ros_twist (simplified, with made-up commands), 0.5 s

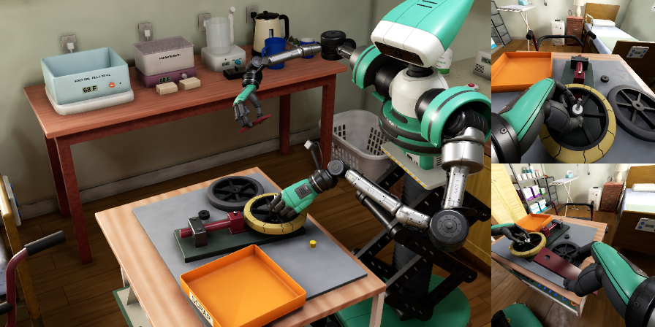R 468 -312 195, -19 62 -77, 95 30 1, 30, tips 16 23 124, 23 69 126, 7 69 125, -10 43 56, -22 42 51. L 520 48 97, 26 -59 -77, -92 -40 0, 22, tips 15 -21 125, 16 -72 126, 6 -44 74, -10 -40 66, -22 -39 59. Base. Camera 1032 1345 1053, -26 -82 -50, -95 32 -2

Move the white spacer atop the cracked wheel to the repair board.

right_twist: {linear: {x: 0.000, y: 0.000, z: 0.000}, angular: {x: 0.00, y: 0.00, z: 0.00}}
right_gripper: {position: 0.016}
right_thumb: {thumb_x: 0.000, thumb_y: 0.000, thumb_z: 0.000}
right_index: {index_x: 0.000, index_y: 0.000, index_z: 0.000}
right_middle: {middle_x: 0.000, middle_y: 0.000, middle_z: 0.000}
right_ring: {ring_x: 0.000, ring_y: 0.000, ring_z: 0.000}
right_little: {little_x: 0.000, little_y: 0.000, little_z: 0.000}
left_twist: {linear: {x: 0.004, y: -0.008, z: -0.011}, angular: {x: 0.00, y: 0.00, z: 0.00}}
left_gripper: {position: 0.017}
left_thumb: {thumb_x: 0.000, thumb_y: -0.005, thumb_z: 0.001}
left_index: {index_x: 0.000, index_y: 0.003, index_z: 0.001}
left_middle: {middle_x: 0.000, middle_y: 0.000, middle_z: 0.000}
left_ring: {ring_x: 0.000, ring_y: 0.000, ring_z: 0.000}
left_little: {little_x: 0.000, little_y: 0.000, little_z: 0.000}
cmd_vel: {linear: {x: 0.000, y: 0.000}, angular: {z: 0.000}}
